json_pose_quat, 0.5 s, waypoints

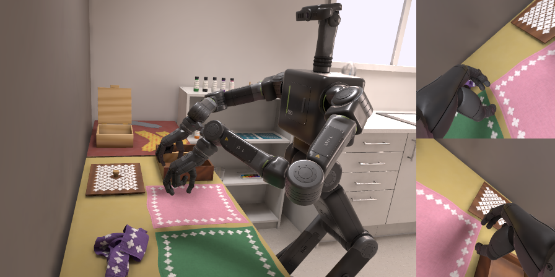R 511 -128 116, 0 0 -100, 100 -3 0, 40, tips 15 19 124, 24 74 125, 6 74 125, -10 40 66, -21 39 60. L 517 123 116, 0 0 -100, -100 3 0, 39, tips 15 -20 124, 24 -74 125, 7 -74 126, -10 -40 66, -22 -39 60. Base. Camera 720 1105 587, -26 -92 -28, -96 25 7
{"right": {"position": [0.511, -0.128, 0.116], "rotation": [0.001, -0.717, -0.697, -0.002], "gripper": 0.040, "thumb": [0.015, 0.019, 0.124], "index": [0.024, 0.074, 0.125], "middle": [0.006, 0.074, 0.125], "ring": [-0.010, 0.040, 0.066], "little": [-0.021, 0.039, 0.060]}, "left": {"position": [0.517, 0.123, 0.116], "rotation": [0.001, 0.698, -0.716, -0.001], "gripper": 0.039, "thumb": [0.015, -0.020, 0.124], "index": [0.024, -0.074, 0.125], "middle": [0.007, -0.074, 0.126], "ring": [-0.010, -0.040, 0.066], "little": [-0.022, -0.039, 0.060]}, "base": [0.000, 0.000, 0.000]}

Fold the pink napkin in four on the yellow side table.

{"right": {"position": [0.512, -0.128, 0.116], "rotation": [0.002, -0.717, -0.697, 0.000], "gripper": 0.039, "thumb": [0.015, 0.020, 0.124], "ring": [-0.010, 0.041, 0.066]}, "left": {"position": [0.519, 0.123, 0.116], "rotation": [0.002, 0.698, -0.716, -0.002], "index": [0.024, -0.073, 0.125]}, "base": [-0.069, 0.001, 0.000]}
